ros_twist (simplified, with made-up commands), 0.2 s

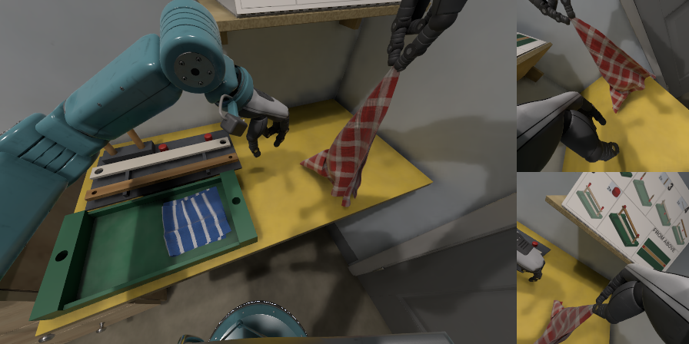R 486 -213 321, 0 0 -100, 100 6 0, 0, tips 15 40 124, 16 55 125, 6 45 66. L 492 -32 150, 0 0 -100, -54 84 0, 23, tips 15 -20 125, 15 -74 125, 7 -43 74. Base. Head -2 52. Camera 217 -3 414, 62 -2 -79, -4 -100 0

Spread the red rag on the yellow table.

right_twist: {linear: {x: 0.004, y: 0.000, z: 0.092}, angular: {x: 0.00, y: -0.04, z: 0.00}}
right_gripper: {position: 0.000}
right_thumb: {thumb_x: 0.000, thumb_y: 0.000, thumb_z: 0.000}
right_index: {index_x: 0.000, index_y: 0.000, index_z: 0.000}
right_middle: {middle_x: 0.000, middle_y: 0.000, middle_z: 0.000}
left_twist: {linear: {x: 0.002, y: 0.000, z: 0.092}, angular: {x: 0.00, y: 0.00, z: 0.00}}
left_gripper: {position: 0.023}
left_thumb: {thumb_x: 0.000, thumb_y: 0.000, thumb_z: 0.000}
left_index: {index_x: 0.000, index_y: 0.000, index_z: 0.000}
left_middle: {middle_x: 0.000, middle_y: 0.000, middle_z: 0.000}
cmd_vel: {linear: {x: 0.000, y: 0.000}, angular: {z: 0.00}}
head: {pan: 0.00, tilt: 0.00}
